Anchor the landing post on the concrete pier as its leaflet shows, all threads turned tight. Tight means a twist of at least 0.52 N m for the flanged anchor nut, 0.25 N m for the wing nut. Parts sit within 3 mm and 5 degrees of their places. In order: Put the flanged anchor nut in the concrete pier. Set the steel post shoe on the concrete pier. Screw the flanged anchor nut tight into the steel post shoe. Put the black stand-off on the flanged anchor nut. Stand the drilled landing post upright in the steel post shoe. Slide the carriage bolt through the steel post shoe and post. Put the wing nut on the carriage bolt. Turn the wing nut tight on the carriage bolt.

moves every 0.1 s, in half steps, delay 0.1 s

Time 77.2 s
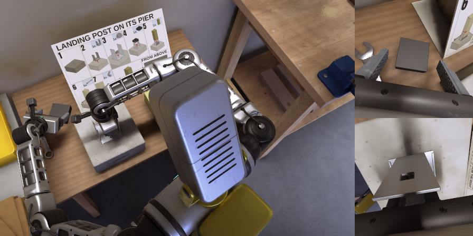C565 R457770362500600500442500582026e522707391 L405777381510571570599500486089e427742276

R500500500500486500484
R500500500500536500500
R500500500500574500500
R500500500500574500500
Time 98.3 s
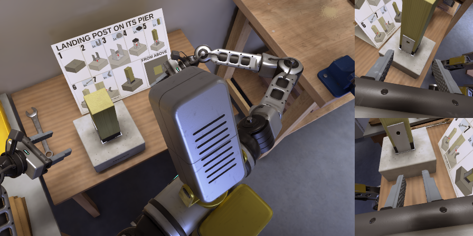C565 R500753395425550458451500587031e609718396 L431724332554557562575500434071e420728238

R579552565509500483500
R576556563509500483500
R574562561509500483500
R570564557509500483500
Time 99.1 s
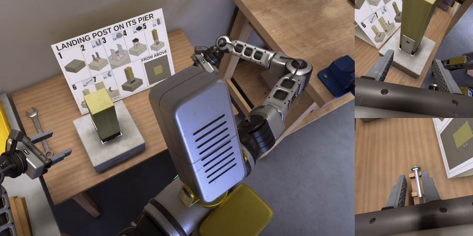C565 R529776419438570465451500587028e614716392 L431724332554557562575500434071e420728238

hold
hold
hold
R492524497
R485546493e488510507
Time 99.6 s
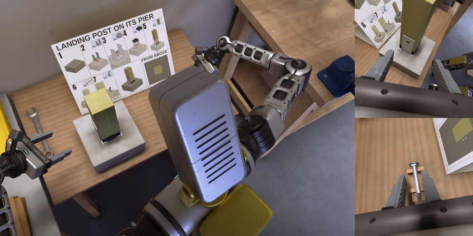C565 R530777420438571465451500587028e614716393 L431724332554557562575500434071e420728238

R485550491500502500500e486516507
R488536495e488518505
R494522494e494508502
hold
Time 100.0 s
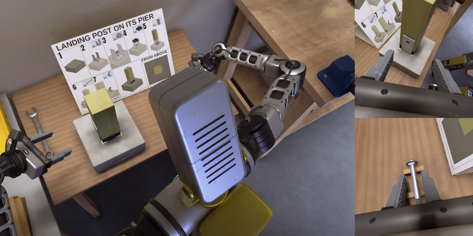C565 R527787419438570466452500588028e611719394 L431724332554557562575500434071e420728239

R500500500
R500500500500500500472
hold
R500500500
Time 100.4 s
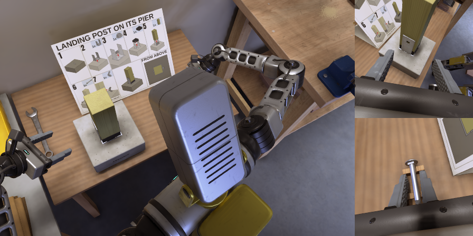C565 R527787418438570466452500588009e611720394 L431724332554557562575500434071e420729239

hold
R500496500
R500480500
R500462500
R500454500
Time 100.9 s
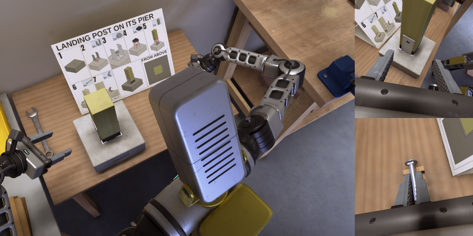C565 R527786418438570466452500588008e611719394 L431724332554557562575500434071e420729239

R500458500
R500474500
hold
hold
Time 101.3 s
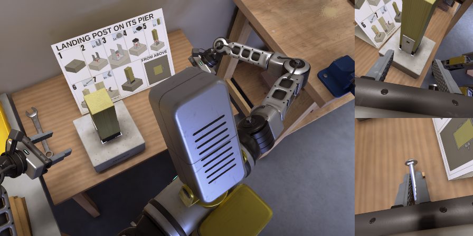C565 R527778418438571466452500588008e613716393 L431724332554557562575500434071e420729239

R500500500
R500498498 L502502500500500500496
R495486484500498500500 L518510503504500496500
R488472467498494498500 L538518505509500491494
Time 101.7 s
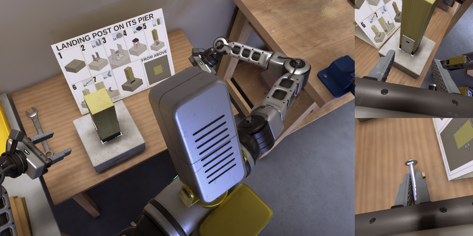C565 R527777418438571466452500588008e613716393 L432724332554557562575500434067e420729239

R478458445498490496500 L561530506515500487500
R473450428496488496500 L577540509519500485494
R470448418496486498500 L585546508519500483500
R470454414494486498500 L587544508519500483494
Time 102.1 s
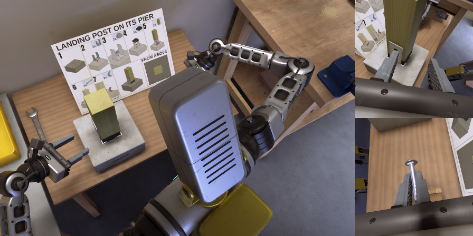C565 R522768405442571460445503584008e615713393 L446732334559544568575500434055e425734232

R470460412494486496500 L587544510521500483500
R468464410494486496500 L585542510521500483496
R466466410496488496500 L585540512521500483500
R464470410496488496500 L585540516519500483500
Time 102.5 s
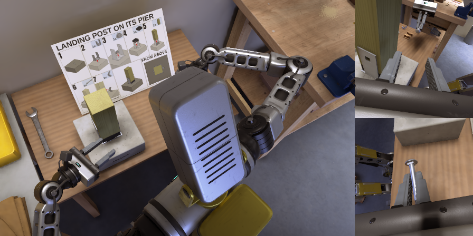C565 R515759385449571451437508577008e613713394 L465741336563525573575501434045e433744227

R462472410494486498500 L586538522519500483500
R458474413494486498500 L582534525519500483500
R450478417496488496500e432528531 L568524523515500485500
R447480421496488496500e418524532 L547516519511500489500
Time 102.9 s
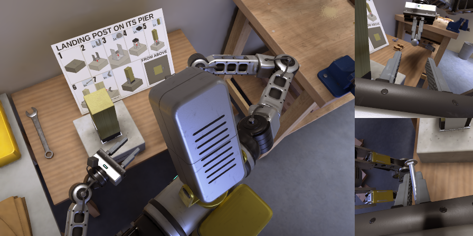C565 R506753366456570444430512571008e605718398 L483749341565505575575500434045e444758229

R452484439496490498500 L525508510
R463490458496492500500
R481496479498496500500
hold
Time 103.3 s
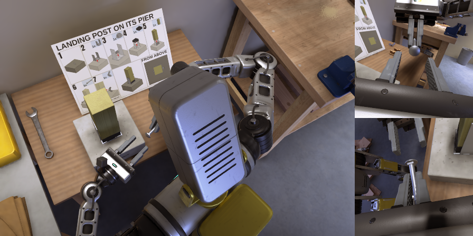C565 R497750354461569439425515565008e589723403 L488750343565500576576500435045e450763231

hold
R500498502
hold
L504500504500500502497
R500500500 L511498513500502502500
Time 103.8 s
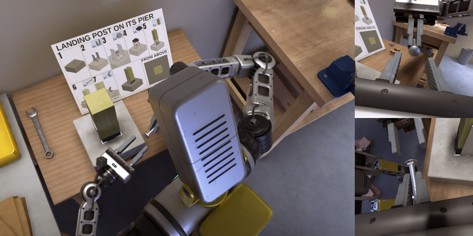C565 R497750354461570440426515565008e588723404 L488750343566501576576500434045e450763231

L517496519498502502500
L517498517
L515498515
L513500513
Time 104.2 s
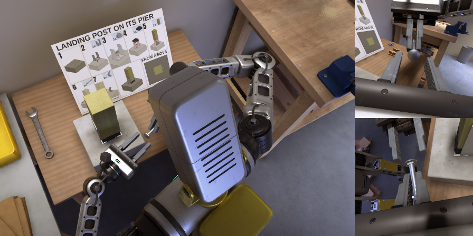C565 R497750354461570440426515565008e588723404 L491750347566502575575501434042e449764235

L509500509
L502500506
hold
hold
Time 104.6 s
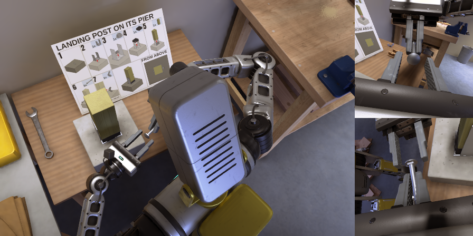C565 R497750354461570440425515565008e588723404 L492750349566502575575501434042e449765238

L500500500500500502460
L500500500500500502460
L500500498500500500470
hold
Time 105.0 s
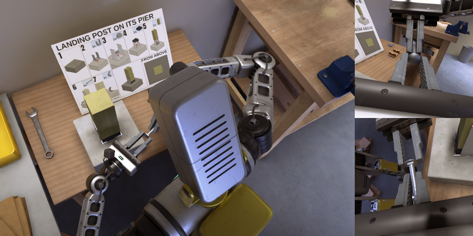C565 R497750354461569440425515565008e588723404 L492750349566503575575502434022e448765238

hold
L500500500
hold
hold
R500500500500500500520
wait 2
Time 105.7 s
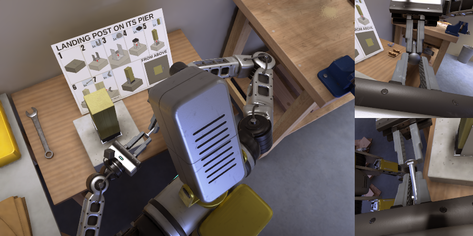C565 R497750354461570440425515565024e588723404 L493750349566503575575502434021e448765238

hold
R502494504
R509486513
R516474527
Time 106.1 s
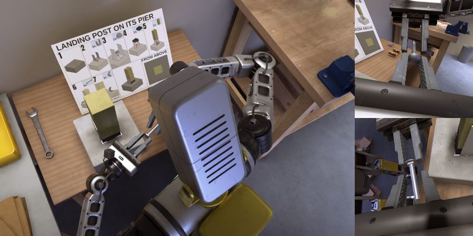C565 R497749354461570440425515565028e588723404 L492750349566503575575502434021e448765238

R525464538502498500500
R532470556508492499507 L495500490500502500500
R537486576516484497500 L488500471500504500500
R540502589522478495511 L473502450500506500500
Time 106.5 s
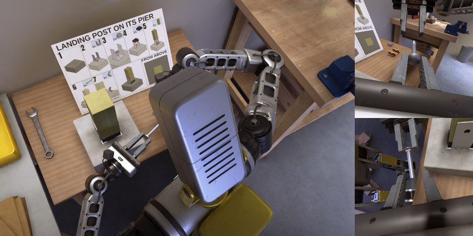C565 R503743365464572441423512563035e593719403 L492750347567503574574502433021e448765237

R542516593524476494500 L453502431502510498500
R542524593526476496507 L439502426502512498500
R542530593526476496500 L425504435500512498500
R540534593526474494506 L416504448500510500500
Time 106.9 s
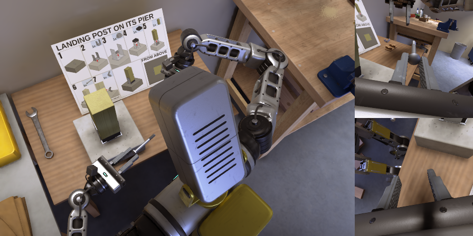C565 R512747385475583450413504550049e595717403 L481751333572502569569501428021e448759224

R540538593526474494500 L409504460502510500500
R540540591526476496507 L404504470502512498500
R540542593528476494500 L401504483500512498500
R538544592528474494506e498494502 L402504497500512500500
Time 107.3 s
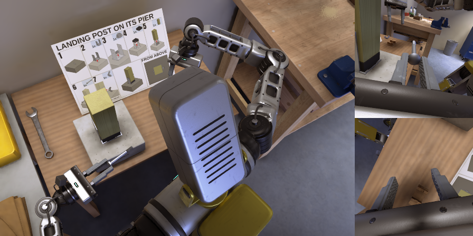C565 R521754405486592463406499533062e596717403 L461752324577501563563501423021e445754221

R536546590526474496500 L401504511500510500500
R538546590526476496500 L404506527500510498500
R536550590528476494500 L411506540500510498500
R534554588528476494500 L420506556502510500500
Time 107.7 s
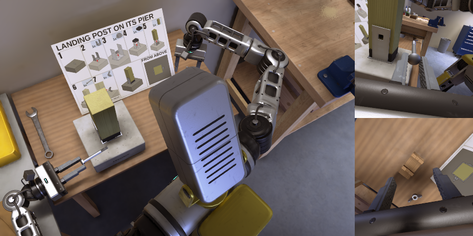C565 R529764425494598479401497514068e595716403 L440753327582501557557500418021e437754234

R534556584526476496500 L433504571500510500500
R529552574524478496500 L451502573500510500500
R522542557520482497500 L470502564500508502500
R512528533512490499500 L485502543
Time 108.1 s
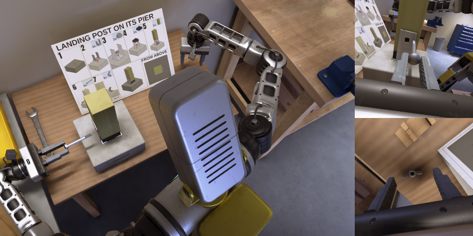C565 R536775442500600496400499497068e595718403 L426754341587500550550501413021e430751259

R505512514506496500500
L500500504
hold
hold
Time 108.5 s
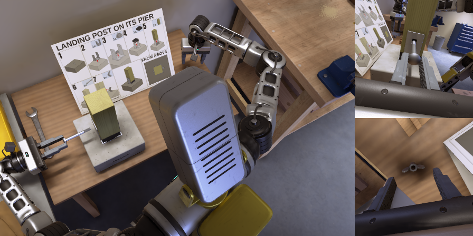C565 R537778445500600500400500493068e595719403 L425754345587501549549501413021e429749267

R500520502500502500500 L504500502
R502538502500504500500 L508502503498502500500
R502544502 L508502503
R500536502 L510500503
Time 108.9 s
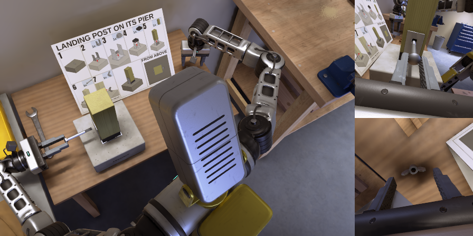C565 R537783446500600500400500495068e594720402 L426754345587501549549500413021e429749267

R500532500 L510500503
R500526500 L510500505
R500516500 L511500507
R500504500500500500460 L513500507
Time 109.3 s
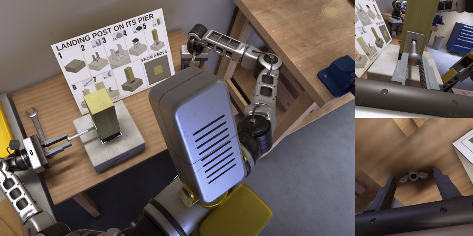C565 R537790446500600500400500495068e593723402 L429754346587501549549500413021e429750267

R500500500500500500460 L512500505
R500500500500500500460 L510500505
R500500500500500500490 L506500504
R500496500500500500490
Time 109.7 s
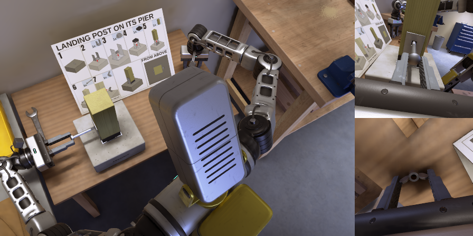C565 R537790446500600500400500495049e593723402 L431754348587501549549500413021e430751266

R500480500500500500490 L500500500
R498462500
R500454500
R502458500
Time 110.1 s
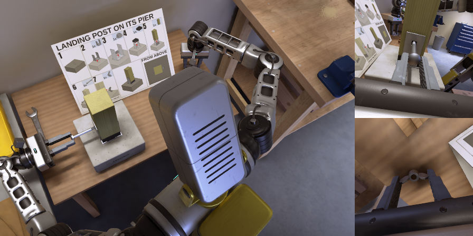C565 R537784446500600500400500495049e594722402 L431754348587501549549500413021e430751266

R500474500
hold
hold
R500500500
R498498498500500502500 L502500502
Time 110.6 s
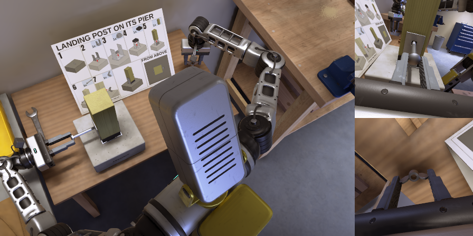C565 R537780446500600500400500495049e594720403 L431754348587501549549500413021e430751266

R491490489496502506500 L519500511
R480482475489502513500 L537500520
R467474458483504521500 L544500523
R456470445480506527500 L544498523500500500500
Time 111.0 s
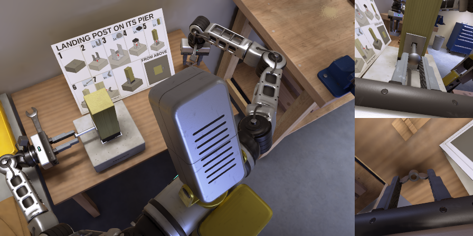C565 R535778443495600496400495496049e595719402 L435754350587502549549500413021e431752266

R454470439476506530500 L540498521
R452472439476506530500 L535500520
R452474439476506530500 L529500516500500500500
R450476435476506530500 L523500512
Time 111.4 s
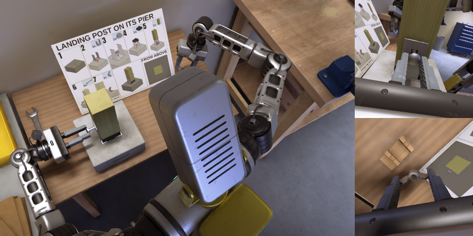C565 R525771430474595481403474503049e599719401 L444754355587502549549500413021e434755267

R450478435476506530500 L517498511
R450480437476506530500 L513498509
R450480437476506530500 L506496506
R450482437478506530500e512502493 L502494500
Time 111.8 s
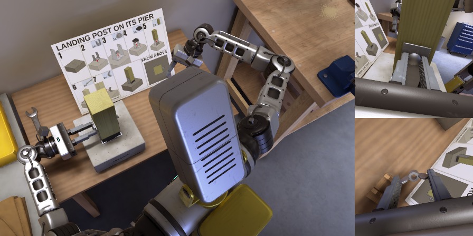C565 R514766416453582466412455514049e602720399 L448754357588502548548500412021e435756268

R450482439478506530500 L502496498
R452482439476506530500 L502498496
R452484437476506532500 L502502496
R450484439478506532500 L502504498
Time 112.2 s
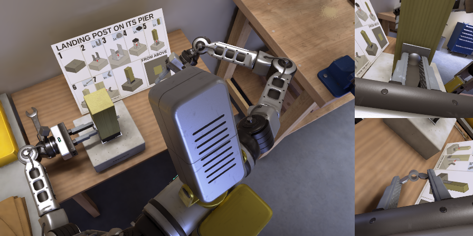C565 R503763402435562456424441527049e604722398 L448754357587502549549500413021e435756267

R450484441478506530500 L500506500
R448482441476506530500 L500506502
R448482441476506530500 L498504504
R448484443478506530500 L498502504
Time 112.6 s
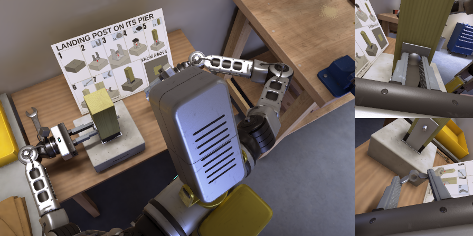C565 R492759389422538451441431542049e603728396 L448754357587501549549501413021e435756267

R448484447478508530500 L498500502
R450482449478506530500e475558484 L498498502
R459484459482504523500 L500496500
R470490470487504517500
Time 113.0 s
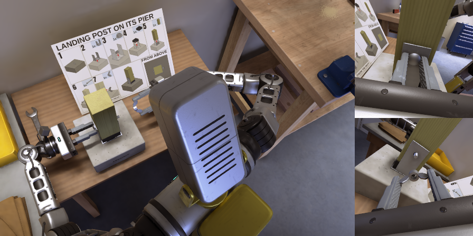C565 R481755377414511450459429556049e599740393 L448754357588502548548500412021e435756268

R485494485493502509500 L502498498
L502500498
R500500500500500500500 L502500500
L502502502496500498500
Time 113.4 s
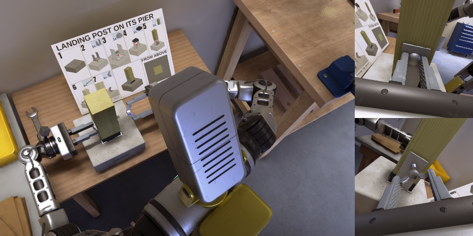C565 R477754373413501451465430562049e596746391 L448754357587502549549500413021e435756267

R500500500 L502502504477500488500
L502502502462498478500
L502500502471498484500
hold
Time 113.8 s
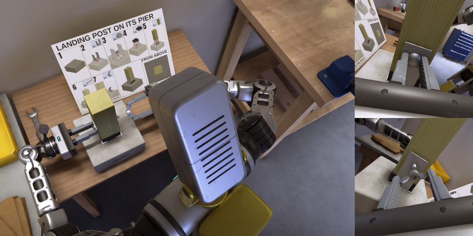C565 R477754373413501451465429562049e596746391 L448754357587502549548484414021e434756267

hold
R490500497 L502500502502500502500
R479500489 L502500502506500504500
R475502488
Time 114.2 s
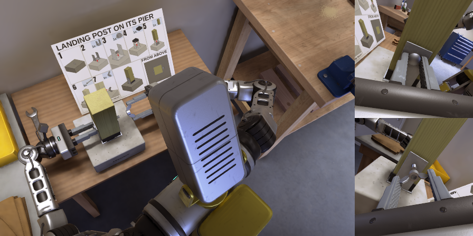C565 R476754373413501451465429562049e595746391 L448754357587502549548481415021e434756267

R477502488
R481500491 L502500502500500500500
R485500493
R487500493
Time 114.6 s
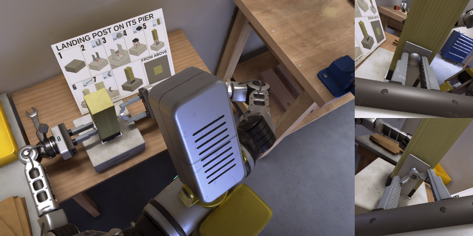C565 R471754370413501451465429562049e591748391 L448754357587502549548483414021e434756267

R489500493
R490500495
R490500495
R492500497
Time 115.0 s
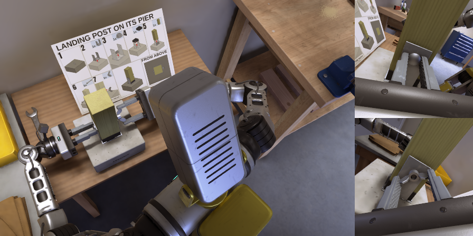C565 R468754369413501451465429562049e588749392 L448754357587502549548483414021e434756267

hold
hold
R494500498487502493500
R496500498473502486500
